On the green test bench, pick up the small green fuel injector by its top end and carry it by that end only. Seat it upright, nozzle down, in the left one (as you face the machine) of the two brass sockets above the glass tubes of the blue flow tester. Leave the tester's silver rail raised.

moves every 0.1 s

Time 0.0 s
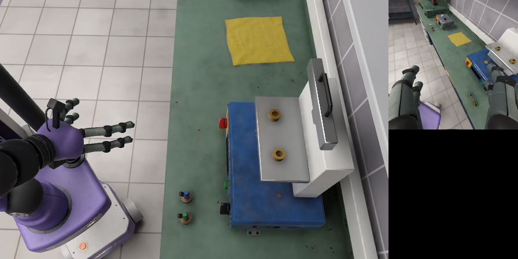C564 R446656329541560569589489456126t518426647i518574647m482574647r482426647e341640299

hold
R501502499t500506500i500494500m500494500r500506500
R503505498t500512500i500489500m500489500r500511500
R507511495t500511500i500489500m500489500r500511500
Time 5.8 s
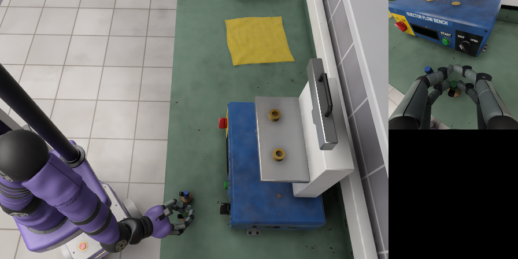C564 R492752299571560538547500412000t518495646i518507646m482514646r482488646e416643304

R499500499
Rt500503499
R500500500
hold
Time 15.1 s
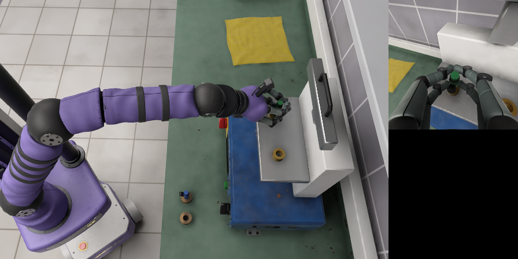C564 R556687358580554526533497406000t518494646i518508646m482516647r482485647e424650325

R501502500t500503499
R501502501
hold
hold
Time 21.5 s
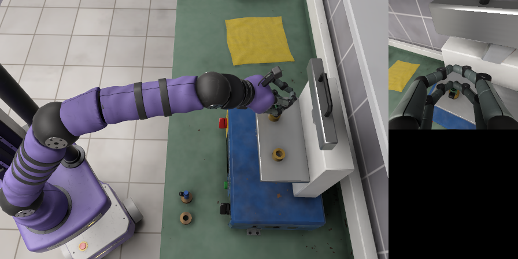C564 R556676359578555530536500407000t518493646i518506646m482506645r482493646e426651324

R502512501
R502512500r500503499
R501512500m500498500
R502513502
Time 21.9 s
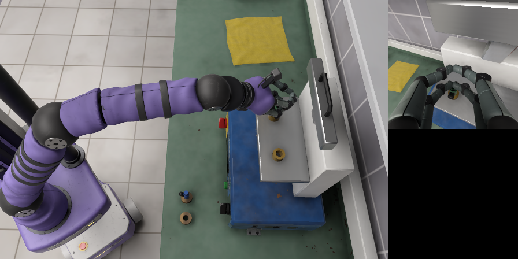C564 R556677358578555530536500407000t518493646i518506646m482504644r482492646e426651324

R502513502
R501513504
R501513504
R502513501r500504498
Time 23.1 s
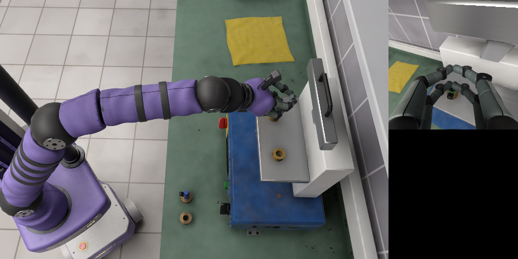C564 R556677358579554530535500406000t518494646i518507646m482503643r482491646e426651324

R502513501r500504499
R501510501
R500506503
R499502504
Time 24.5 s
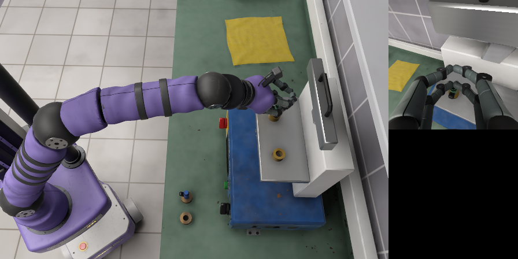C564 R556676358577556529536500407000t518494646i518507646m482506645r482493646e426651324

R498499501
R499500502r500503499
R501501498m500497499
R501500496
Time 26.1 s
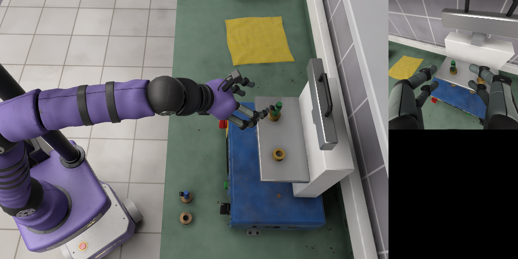C564 R533667350578555530536500407061t518461646i518539647m482539647r482461647e402638315

R493499497t500498500i500502500m500502500r500499500
R497500499
hold
hold
R500500499
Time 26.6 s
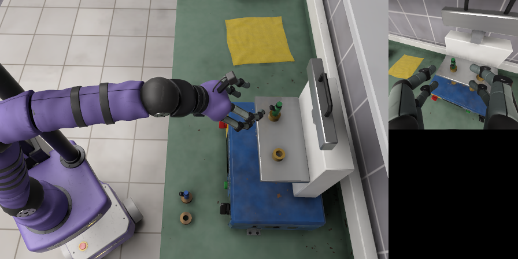C564 R530667349578556530536500407064t518460646i518540647m482540647r482460647e400637314

hold
hold
hold
R499499503
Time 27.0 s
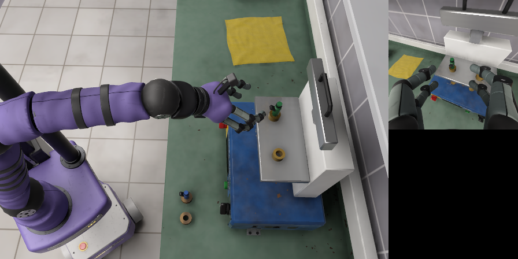C564 R530667348577556530536500407064t518460646i518540647m482540647r482460647e400637314

R498499504
hold
hold
hold
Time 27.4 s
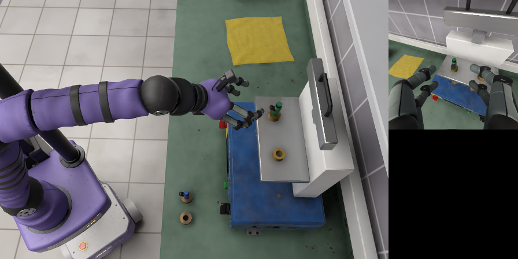C564 R530667350577556530536500407064t518460646i518540647m482540647r482460647e400637315

hold
hold
hold
hold
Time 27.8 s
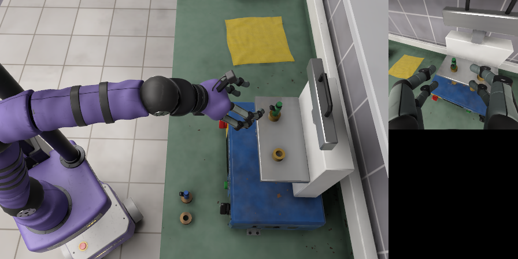C564 R530667349577556530536500407064t518460646i518540647m482540647r482460647e400637314

hold
R499499501
hold
hold
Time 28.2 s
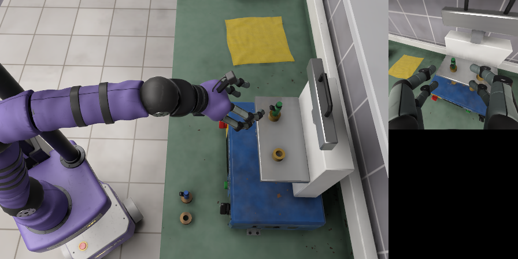C564 R530667349578556529535500406064t518460646i518540647m482540647r482460647e400637314

hold
R500500502
hold
hold
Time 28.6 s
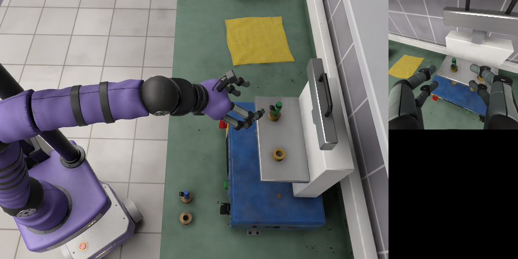C564 R530667349577556530536500407064t518460646i518540647m482540647r482460647e400637314

hold
hold
R500500499
hold
R500499499
hold
hold
hold
hold
R499500501
R500500498
R500500498
R500500498
done
